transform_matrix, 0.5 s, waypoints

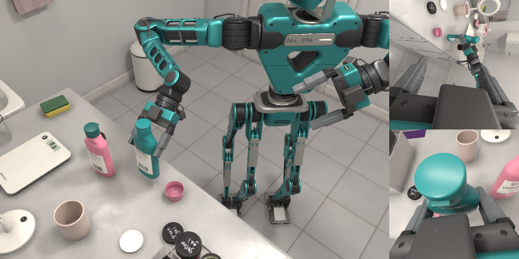R 373 -512 159, 66 -47 -59, -58 -82 0, 78. L 431 -110 348, 1 -85 -53, -30 -51 81, 94. Camera 979 -401 844, -70 3 -71, 4 100 0
right matrix: 0.478 -0.577 0.662 0.373 -0.341 -0.817 -0.466 -0.512 0.809 -0.003 -0.587 0.159; gripper: 0.078
left matrix: 0.952 -0.305 0.015 0.431 -0.149 -0.507 -0.849 -0.110 0.266 0.806 -0.529 0.348; gripper: 0.094

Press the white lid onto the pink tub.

right matrix: 0.416 -0.704 0.576 0.362 -0.414 -0.710 -0.569 -0.550 0.810 -0.002 -0.587 0.119; gripper: 0.069
left matrix: 0.952 -0.305 0.014 0.431 -0.150 -0.507 -0.849 -0.110 0.266 0.806 -0.529 0.348
